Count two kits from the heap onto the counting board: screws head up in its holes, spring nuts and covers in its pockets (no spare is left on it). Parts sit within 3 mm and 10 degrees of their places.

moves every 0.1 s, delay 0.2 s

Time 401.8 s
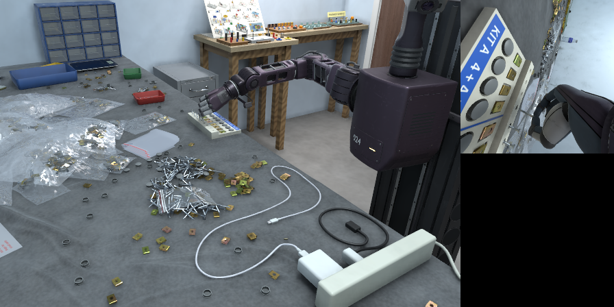C526 R476611547419553526469500405000t515532590i516544592m506538554r492536548l482535543e578580585

R503505498
R504504498
R505504498
R505504498
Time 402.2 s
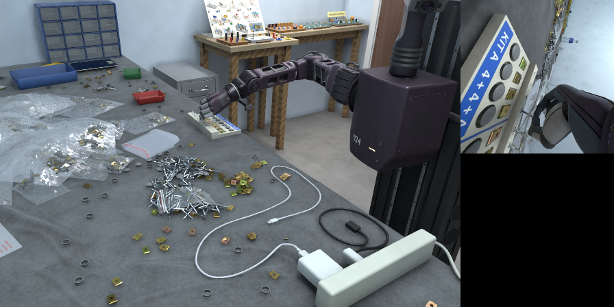C526 R477613547419553526469500405000t515532590i516544592m506538554r492536548l482535543e578581585

R503505499
R501506499
R500506499
hold
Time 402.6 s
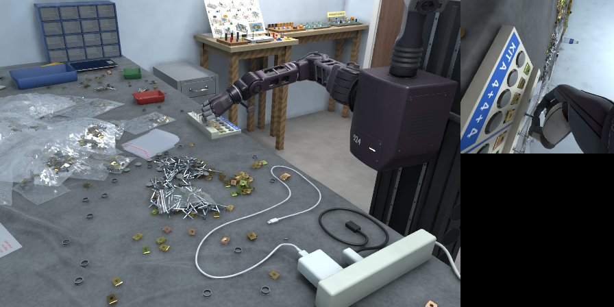C526 R478615547419553526469500405000t515532590i516544592m506538554r492536548l482535543e579581585

hold
hold
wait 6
Rt501504498i501495496l500500501
hold
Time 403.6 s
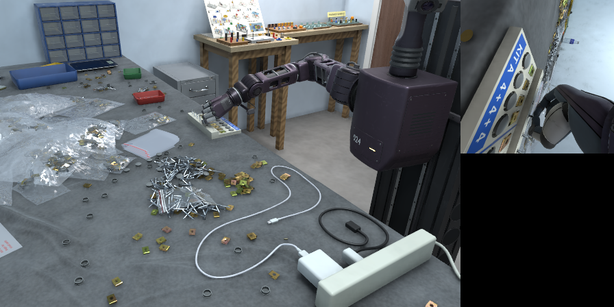C526 R478616547419553526469500405000t515532590i516544592m506538554r492536548l482535543e579581585

hold
hold
hold
hold
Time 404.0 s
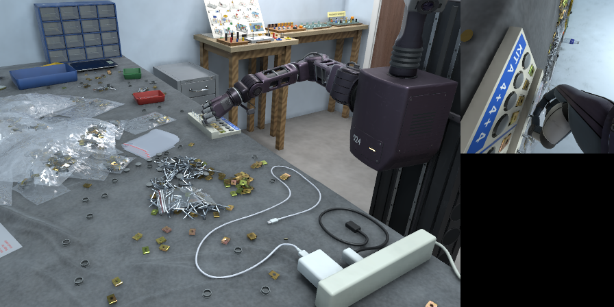C526 R478616547419553526469500405000t515532590i517544591m506538554r492536548l482535544e579581585

hold
hold
hold
hold
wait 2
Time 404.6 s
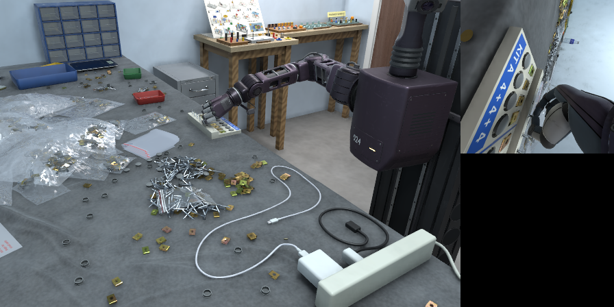C526 R478616547419553526469500405000t515532590i517544591m506538554r492536548l482535544e579581585

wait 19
Rt501502499i500498499
Rt500501500i500499500
Rt500498500i500502500
Rt500495500i500505500
